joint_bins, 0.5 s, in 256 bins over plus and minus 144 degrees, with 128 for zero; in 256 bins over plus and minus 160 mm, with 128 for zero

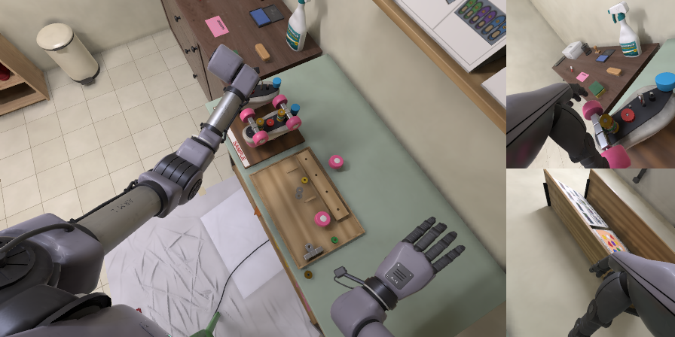R joints -26 0 136 123 21 -151, 444 -255 299, 75 -49 -44, 58 16 80, 96, tips 15 -12 123, 26 105 124, 5 106 125, -16 106 122, -40 102 103. L joints 36 8 61 -17 -68 41, 655 404 181, 0 -1 -100, -75 -66 1, 96, tips 15 29 115, 28 -122 113, 5 -124 114, -18 -123 111, -43 -117 92. Torso joints 602. Base. Head 33 69. Camera 207 30 869, 30 20 -93, 54 -84 0

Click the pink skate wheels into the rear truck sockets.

128 128 128 128 128 128 255 128 128 128 128 128 128 128 128 128 128 128 128 128 128 128 128 128 126 128 130 128 255 128 131 127 128 126 127 128 129 129 128 128 128 128 128 128 128 128 128 128 128 128
